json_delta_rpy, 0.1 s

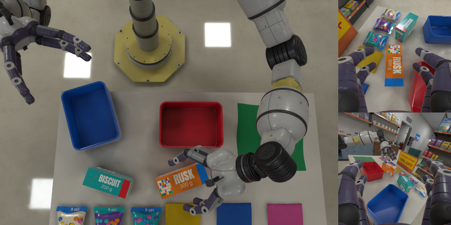R 611 -102 375, 53 84 -7, 82 -49 30, 202, tips 29 -117 235, 29 116 235, -29 116 235, -29 -116 235. L 896 374 209, 33 -63 -70, -88 -47 1, 135, tips 29 80 235, 29 -80 235, -29 -80 235, -29 80 235. Camera 820 303 1129, -18 -3 -98, -17 99 0

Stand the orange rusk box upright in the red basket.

{"right": {"position": {"x": 0.0, "y": -0.2, "z": 0.0}}, "left": {"position": {"x": 0.7, "y": -0.3, "z": 0.1}}}
